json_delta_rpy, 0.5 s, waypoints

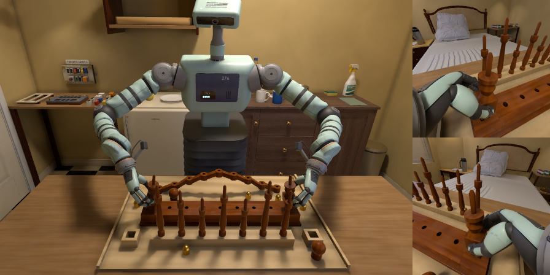R 542 -226 97, -7 62 -78, 100 -1 -10, 31, tips 14 16 105, 20 59 105, 5 59 105. L 543 220 97, -8 -64 -77, -99 0 10, 31, tips 13 -16 104, 20 -60 106, 6 -59 105. Base. Camera 1187 -63 611, -91 1 -42, 1 100 1

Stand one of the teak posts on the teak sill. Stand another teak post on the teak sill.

{"right": {"position": {"x": -6.1, "y": -8.1, "z": -4.5}, "rotation": {"roll": 5.6, "pitch": -5.9, "yaw": -0.2}, "grip": 0.19, "thumb": {"thumb_x": 1.3, "thumb_y": 21.2, "thumb_z": -5.2}, "index": {"index_x": -1.1, "index_y": -10.5, "index_z": -2.9}, "middle": {"middle_x": -0.3, "middle_y": -9.2, "middle_z": -3.1}}, "left": {"position": {"x": -6.7, "y": 8.3, "z": -5.0}, "rotation": {"roll": -5.5, "pitch": -5.8, "yaw": 0.2}, "grip": 0.20, "thumb": {"thumb_x": 1.2, "thumb_y": -20.6, "thumb_z": -5.0}, "index": {"index_x": -1.1, "index_y": 10.5, "index_z": -2.4}, "middle": {"middle_x": -0.6, "middle_y": 8.8, "middle_z": -2.9}}, "base": {"forward": -0.1, "left": 0.1, "turn_left": 0.0}}
